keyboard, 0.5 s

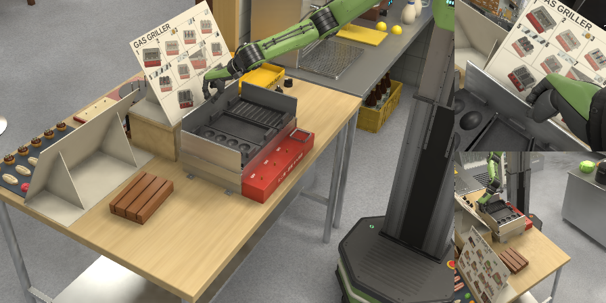R -53 998 1631, -16 99 -2, -88 -14 45, 0, tips 15 40 124, 24 53 125, 5 52 125, -10 43 55. Base. Camera 2008, 0 60 80, 100 0 0

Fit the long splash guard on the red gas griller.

> a2 f7 w1 l1
